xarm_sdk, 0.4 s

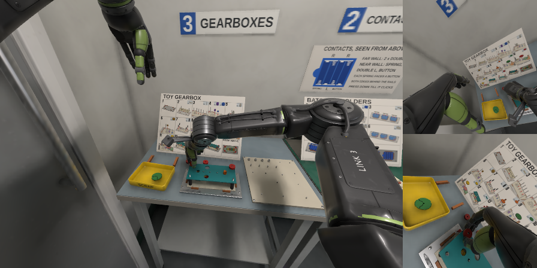R 522 -197 59, -2 -1 -100, 99 -12 -2, 17, tips 15 31 124, 24 62 126, 7 63 125, -10 42 56, -22 41 51. L 523 -82 390, -1 0 -100, -94 34 1, 96, tips 15 12 123, 21 -106 124, 4 -106 125, -13 -107 121, -28 -104 102. Base. Camera 104 -41 444, 79 -37 -50, -42 -91 0
right.set_servo_cartesian([522.2, -197.2, 59.1, -179.0, 0.7, 83.1])
right.set_gripper_position(147)
right.move_thumb(14.7, 30.9, 124.0)
right.move_index(23.7, 62.1, 125.6)
right.move_middle(6.5, 63.0, 124.8)
right.move_ring(-9.7, 41.8, 56.2)
right.move_little(-21.8, 41.5, 51.4)
left.set_servo_cartesian([522.9, -82.3, 390.3, 179.4, -0.4, -109.6])
left.set_gripper_position(850)
left.move_thumb(14.7, 12.2, 123.0)
left.move_index(21.4, -106.2, 124.1)
left.move_middle(4.1, -105.9, 125.5)
left.move_ring(-12.8, -107.3, 121.4)
left.move_little(-28.4, -104.2, 102.4)
base.move(0.0, 0.0, 0.0)

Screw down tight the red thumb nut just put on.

right.set_servo_cartesian([523.8, -198.5, 59.6, -180.7, 1.5, 35.2])
right.set_gripper_position(13)
right.move_thumb(18.0, 48.1, 118.7)
right.move_index(21.6, 52.0, 122.5)
right.move_middle(6.2, 54.6, 121.6)
right.move_ring(-10.6, 42.7, 55.5)
right.move_little(-21.6, 41.9, 51.0)
left.set_servo_cartesian([523.0, -82.1, 390.3, 179.5, -0.3, -109.6])
left.move_thumb(14.8, 11.5, 123.4)
left.move_index(21.3, -105.9, 124.2)
left.move_middle(4.1, -106.1, 125.5)
left.move_ring(-12.7, -106.5, 121.4)
left.move_little(-27.9, -103.4, 102.7)
